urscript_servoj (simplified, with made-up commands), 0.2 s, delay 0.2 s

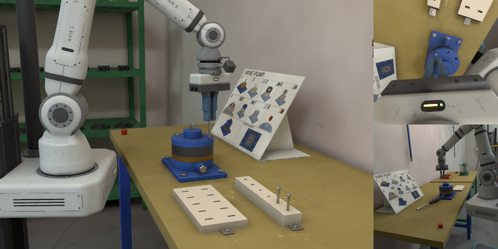R joints -5 6 121 0 53 -120, 455 33 165, 0 0 -100, -82 -57 0, 9. Torso joints 435. Base. Camera 352 -1056 368, 3 98 -20, 100 -3 0
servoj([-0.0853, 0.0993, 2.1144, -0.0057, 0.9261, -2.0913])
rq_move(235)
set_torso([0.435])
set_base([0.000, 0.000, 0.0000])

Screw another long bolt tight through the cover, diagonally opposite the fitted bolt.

servoj([-0.0846, 0.1416, 2.1577, -0.0061, 0.8400, -2.0911])
rq_move(254)
